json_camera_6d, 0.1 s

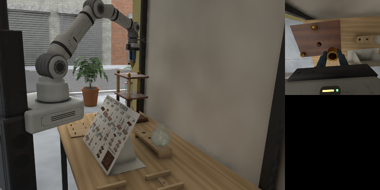R -69 -236 1621, -3 98 21, 47 20 -86, 36. Base. Camera 1293, 3 -97 -22
{"arm": {"position": [-0.069, -0.236, 1.621], "rotation": [0.883, -0.075, 0.463, 0.469, 0.201, -0.860], "gripper": 0.036}, "base": [0.000, 0.000, 0.000]}

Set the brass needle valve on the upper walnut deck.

{"arm": {"position": [-0.082, -0.235, 1.669], "rotation": [0.881, -0.076, 0.467, 0.472, 0.210, -0.856], "gripper": 0.027}, "base": [0.000, 0.000, 0.000]}
